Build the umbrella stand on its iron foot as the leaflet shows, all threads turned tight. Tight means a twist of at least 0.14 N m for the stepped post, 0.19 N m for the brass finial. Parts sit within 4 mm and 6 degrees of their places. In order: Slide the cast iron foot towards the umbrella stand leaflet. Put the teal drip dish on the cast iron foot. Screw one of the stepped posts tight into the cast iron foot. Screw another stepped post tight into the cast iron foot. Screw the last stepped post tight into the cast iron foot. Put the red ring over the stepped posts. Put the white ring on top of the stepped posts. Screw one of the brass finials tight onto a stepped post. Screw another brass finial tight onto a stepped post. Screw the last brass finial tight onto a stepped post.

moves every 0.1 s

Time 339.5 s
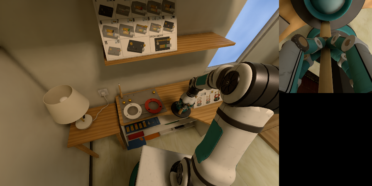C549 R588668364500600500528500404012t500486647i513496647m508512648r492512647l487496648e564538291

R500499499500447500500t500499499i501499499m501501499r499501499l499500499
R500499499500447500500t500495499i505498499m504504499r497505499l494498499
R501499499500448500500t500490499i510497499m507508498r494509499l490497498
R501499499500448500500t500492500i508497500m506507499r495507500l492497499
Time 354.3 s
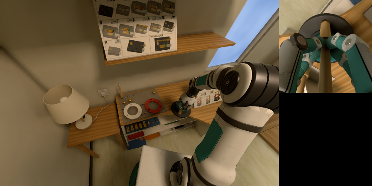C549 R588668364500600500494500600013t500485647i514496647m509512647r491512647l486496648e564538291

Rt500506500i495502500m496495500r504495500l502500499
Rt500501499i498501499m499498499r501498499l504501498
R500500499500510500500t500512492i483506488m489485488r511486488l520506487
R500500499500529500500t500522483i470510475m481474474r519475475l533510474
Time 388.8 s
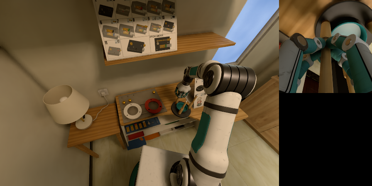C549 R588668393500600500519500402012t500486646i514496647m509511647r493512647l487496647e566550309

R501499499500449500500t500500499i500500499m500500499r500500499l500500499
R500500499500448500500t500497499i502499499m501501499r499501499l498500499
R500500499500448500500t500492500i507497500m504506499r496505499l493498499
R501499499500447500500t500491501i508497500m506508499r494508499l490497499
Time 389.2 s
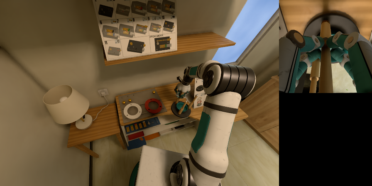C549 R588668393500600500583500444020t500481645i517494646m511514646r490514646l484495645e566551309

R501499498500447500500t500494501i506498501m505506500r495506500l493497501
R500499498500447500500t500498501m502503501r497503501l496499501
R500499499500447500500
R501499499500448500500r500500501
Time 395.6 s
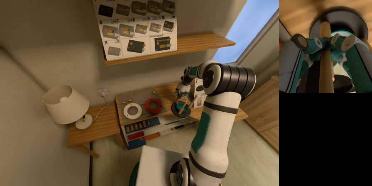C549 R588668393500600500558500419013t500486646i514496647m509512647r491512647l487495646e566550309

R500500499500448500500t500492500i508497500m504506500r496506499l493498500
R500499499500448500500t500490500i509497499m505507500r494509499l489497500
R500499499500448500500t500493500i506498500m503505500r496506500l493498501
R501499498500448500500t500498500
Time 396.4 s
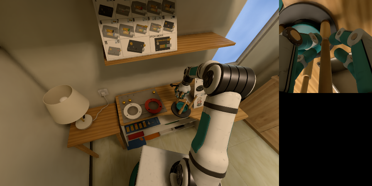C549 R588668393500600500581500558030t500477646i522493646m513518646r486519646l478493647e566551309

R500499499500448500500t500503500i497501500m498498500r502498500l504501499
R501499499500448500500t500504500i496501500m498497500r502497500l505501499
R501499499500448500500t500504500i496501500m498497500r502496500l505501500
R501499499500448500500t500504500i495502500m498496500r502496500l504501500
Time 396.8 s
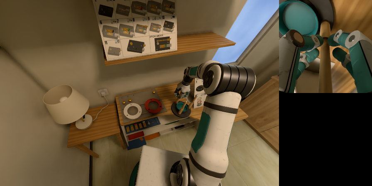C549 R588668393500600500516500599023t500481646i518494647m512516646r488516646l483494647e566551309

R500499499500458500500t500504500i495502500m497496500r503496500l504501500
R500499499500478500500t500504500i495502500r503496500l505502500
Rt500504500i495502500m497496500r503496500
Rt500504500i495502500m497496500r503496500l505502500
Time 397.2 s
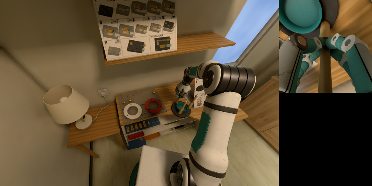C549 R588668393500600500487500599013t500486647i513496647m509512647r491512647l486496647e566551309

Rt500499500i497501500m497496500r503496500l500500499
R501499499500510500500t500501499i497501498m499499499r501499499l503501498
R501500499500530500500t500512493i483505489m491487490r510487490l517505489
R501500499500544500500t500523485i469510475m482476477r518475476l531510477
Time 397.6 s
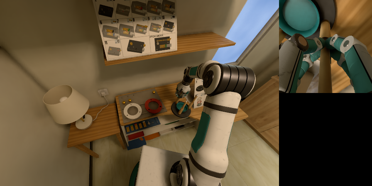C549 R588668393500600500516500599009t500487646i511496647m508509646r493511646l488497646e566551309

R500499499500549500500t500529478i461513462m476469465r523467464l539512464
R500498499500550500500i462513463r521468465l538511465
R501498499500551500500i463513464m477470466l538510466
R501498499501551500500
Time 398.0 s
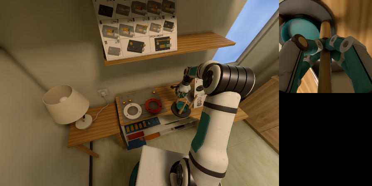C549 R588669393500600499580500561007t500488645i510496646m507508645r494510646l488497646e566551309

R500498499501550500500
R500498499500546500500
R500498499500538500500r520467466l538509466
R500497499500531500500
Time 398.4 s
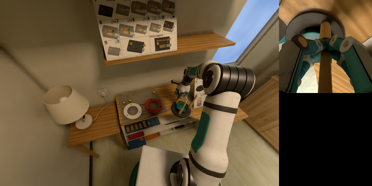C549 R588669393500600500600500501007t500488645i510496646m508509646r494510646l489497646e566551309

R500497499501529500500
R500498499501527500500
R500497499500522500500i463514464m476471466l538508466
R500497499500518500500
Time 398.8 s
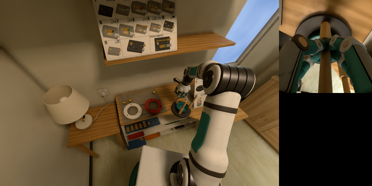C549 R588669393500600500594500465007t500488645i510496646m508508646r494510646l488498646e566551309

R500498499500517500500
R500497499500517500500r519467465l538506466
R500497499500517500500
R500497499501517500500
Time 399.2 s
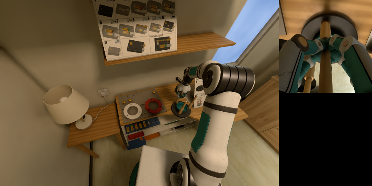C549 R588669392500600500582500443007t500488645i510495646m509508645r495511645l489498645e566551309

R500497499501517500500i464516464m474472466r518466466l539504467
R500497499500518500500
R500497499500518500500i464518464m472473466r516466467l539502467
R500497499500514500500
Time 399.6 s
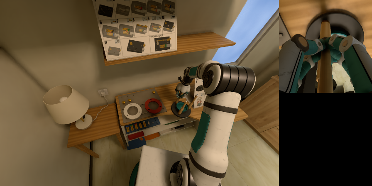C549 R588669392500600500565500424007t500488645i510494646m510507645r496511645l489499645e566551309

R501497499500507500500
Rt501527479i464519463m471474465r515465466l539500467
hold
hold
Rt501527479i464520463m470475465r514464466l539499466
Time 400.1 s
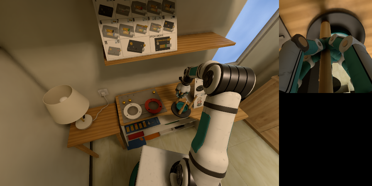C549 R588669392500600500562500422007t500488645i510494646m510507645r496511645l489499645e566551309

hold
R500496499t501527479l540498466
hold
Rt501527479i465521463m470475465r514464466l540497466
hold
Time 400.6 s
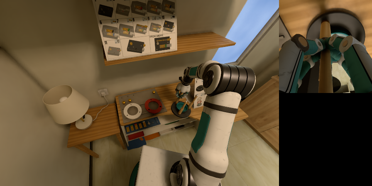C549 R588669392500600500563500422007t500488645i510495646m509507645r496510645l489498646e566551309

Rt501527479r513464466l540496466
Rt501523484i468518470m474477472r513469473l535500473
Rt500509495i487508491m489491492r505487492l514500492
Rt500499500i500501500m499500500r500500501l501500500
R501496499i501500500m500501500r499500500l500499500
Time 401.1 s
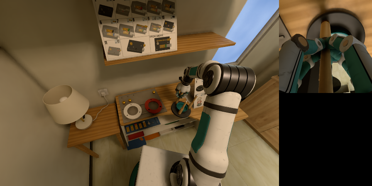C549 R588668392500600500562500422010t500487646i512494647m510508646r495512646l488499646e566550309

Rt500500499m500500499r500500499l500499499
R500498499t500500499i500500499m500500499r500500498l500499499
R500497499t500498499i502500499m501501499r499501499l499499499
R500490498501501500500t500493500i507498499m503506499r495504499l494497499
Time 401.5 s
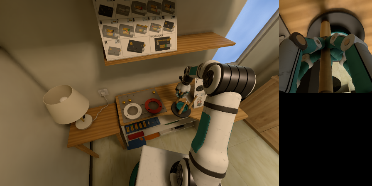C549 R588667393500600500562500422014t500485645i513494647m511510646r494513646l486498646e566550309

R501480498t500489501i512497500m505511500r491508500l489494500
R501468498503500500500t500488501i513497500m506512500r490510500l488494500
R500458498506499499500t500490501i511498501m505510501r492509501l490496501
R498454496509497497500l494498501
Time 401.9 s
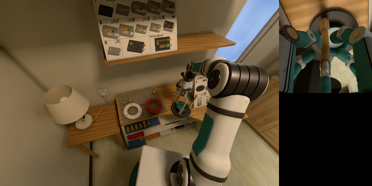C549 R588655392501600505562504421039t500472646i526491646m517521646r484522646l474492646e564544301

R495455493512492496500t500499500i502500500m501502501r499501501l498499501
R488466487514482494500t500497500i503499500m502504500r498502500l496499500
R481479480515471491500t500494500i506498500m504506500r496505500l494498500
R474494478514463487500t500490500i509497500m505508500r494508500l491497500
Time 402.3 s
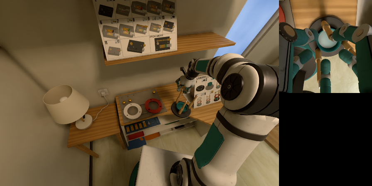C549 R583640388506596527581511442048t500467647i530490647m519526646r481526646l470490646e559534283

R470504480512458484500t500489500i511497500m506509500r493509500l489496500
R468514486506456484500t500489500i511496500m507509500r493509500l489496500
R467520492501456484500t500489500i511496500m507510500r493510500l489496500
R466524497499456484500t500489500i511496500m507510500r493510500l489496500
